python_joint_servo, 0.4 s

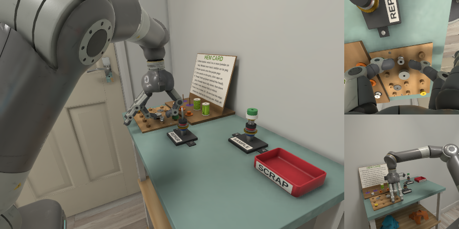R joints 26 36 79 92 -66 99 -137, 526 244 35, 0 0 -100, -95 30 0, 30, tips 0 -28 158, 30 123 158, 0 26 161, -30 124 158. Torso joints 488. Base. Camera 293 -341 300, 40 84 -38, 89 -46 -8
arm.servo_j([0.460, 0.632, 1.386, 1.600, -1.157, 1.732, -2.392])
arm.gripper.move(0.030)
arm.move_thumb(0.000, -0.028, 0.158)
arm.move_index(0.030, 0.123, 0.158)
arm.move_middle(0.000, 0.026, 0.161)
arm.move_ring(-0.030, 0.124, 0.158)
torso.move(0.488)
base.move(0.000, 0.000, 0.000)

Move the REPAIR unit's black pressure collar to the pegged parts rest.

arm.servo_j([0.472, 0.567, 1.389, 1.499, -1.148, 1.862, -2.490])
arm.move_index(0.030, 0.124, 0.157)
